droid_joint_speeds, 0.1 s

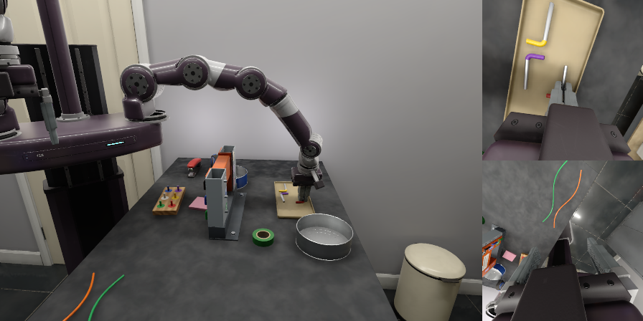R joints -16 -4 14 120 0 50 16, 332 -110 369, 0 0 -100, 0 -100 0, 94. L joints 55 80 9 54 -24 41 111, 304 639 20, -22 14 -97, 54 84 0, 7. Torso joints 809. Base. Camera 927 -55 501, -77 53 -35, 57 82 -1

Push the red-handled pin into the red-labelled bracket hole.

[0.00, 0.00, 0.00, 0.00, 0.00, 0.00, 0.00, 0.00, 0.00, 0.00, 0.00, 0.00, 0.00, 0.00, 0.00, 1.00, 0.000, 0.000, 0.000, 0.00]
